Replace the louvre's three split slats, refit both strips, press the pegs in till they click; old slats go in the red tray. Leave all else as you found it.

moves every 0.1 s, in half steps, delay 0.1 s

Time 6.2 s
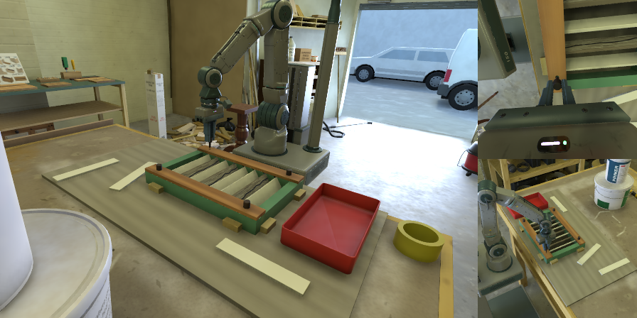C524 R475591501500600500441500419016e533479539

hold
hold
R480498504
R456496507
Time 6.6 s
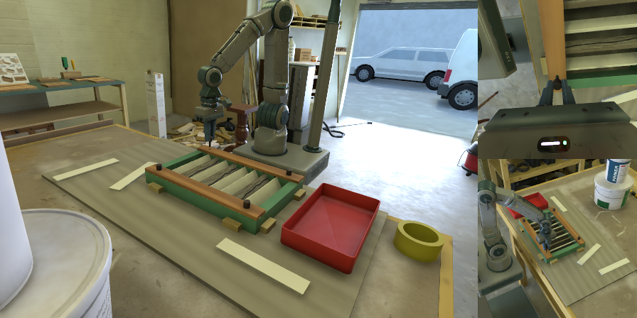C524 R474591501500600500441500419016e532479538

R427498513
R408502514
R412522514
R432544511
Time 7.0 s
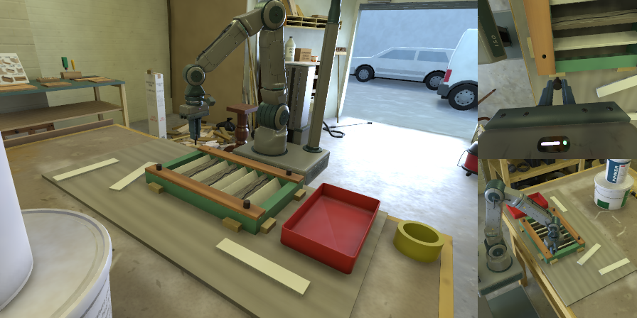C524 R456592503501600499441500419016e521481528

R463562506
R487570503
R500554500
R502532501502500501522
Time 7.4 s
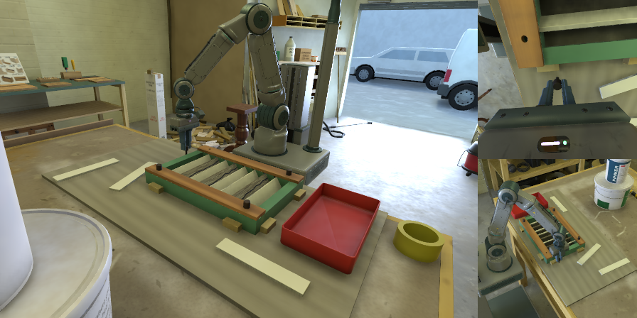C524 R451605504501600499441500419016e511485520

R502512501
hold
hold
R500500500
